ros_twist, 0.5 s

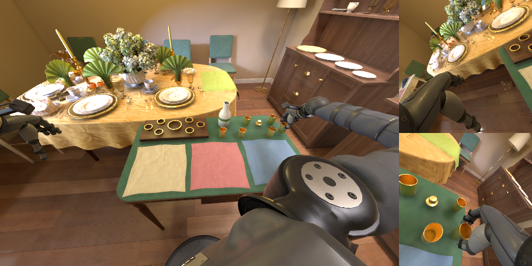R 258 -758 864, 0 0 -100, 63 -78 0, 31, tips 15 22 124, 24 68 126, 6 68 125, -10 41 58, -21 41 52. L 641 160 1023, 0 0 -100, -97 26 0, 96, tips 15 12 123, 21 -106 124, 4 -106 125, -13 -107 122, -28 -104 102. Base. Head -38 45. Camera 114 -50 1354, 56 -43 -71, -61 -79 0

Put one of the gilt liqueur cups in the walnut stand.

right_twist: {linear: {x: 0.016, y: 0.033, z: 0.128}, angular: {x: 0.00, y: 0.00, z: 0.03}}
right_gripper: {position: 0.016}
right_thumb: {thumb_x: 0.000, thumb_y: 0.000, thumb_z: 0.000}
right_index: {index_x: 0.000, index_y: 0.000, index_z: 0.000}
right_middle: {middle_x: 0.000, middle_y: 0.000, middle_z: 0.000}
right_ring: {ring_x: -0.002, ring_y: 0.001, ring_z: -0.001}
right_little: {little_x: 0.000, little_y: 0.000, little_z: 0.000}
left_twist: {linear: {x: 0.000, y: 0.000, z: 0.000}, angular: {x: 0.00, y: 0.00, z: 0.00}}
left_gripper: {position: 0.096}
left_thumb: {thumb_x: 0.000, thumb_y: 0.000, thumb_z: 0.000}
left_index: {index_x: 0.000, index_y: 0.000, index_z: 0.000}
left_middle: {middle_x: 0.000, middle_y: 0.000, middle_z: 0.000}
left_ring: {ring_x: 0.000, ring_y: 0.000, ring_z: 0.000}
left_little: {little_x: 0.000, little_y: 0.000, little_z: 0.000}
cmd_vel: {linear: {x: 0.000, y: 0.000}, angular: {z: 0.000}}
head: {pan: 0.00, tilt: 0.00}
